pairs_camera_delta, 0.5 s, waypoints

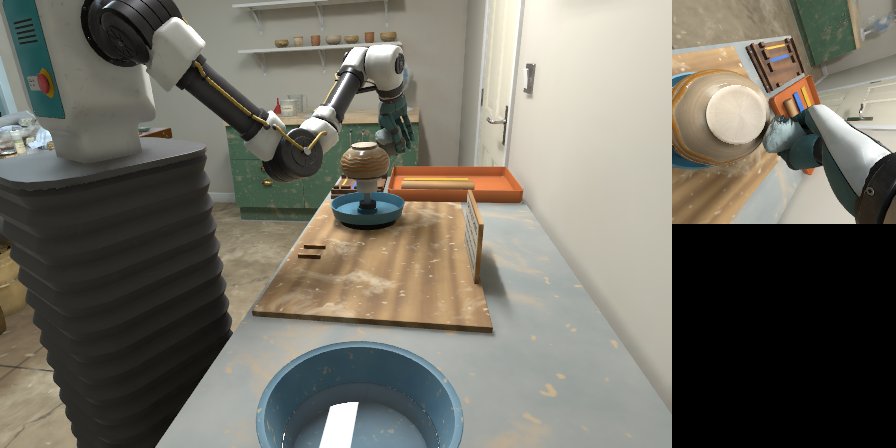R 161 -192 1079, 38 90 19, -10 -16 98, 0, tips 17 46 122, 22 59 125, 4 55 125, -13 51 122, -28 54 109. Base. Camera 412, -5 -93 -36

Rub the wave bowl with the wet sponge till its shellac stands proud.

position x=+4 y=+4 z=+7 rotation rx=-0.4 ry=-3.6 rz=+1.6 thumb thumb_x=+1 thumb_y=+21 thumb_z=-11 index index_x=-2 index_y=-17 index_z=-7 middle middle_x=+0 middle_y=-7 middle_z=-4 | base forward=+0 left=+0 turn_left=+0.0
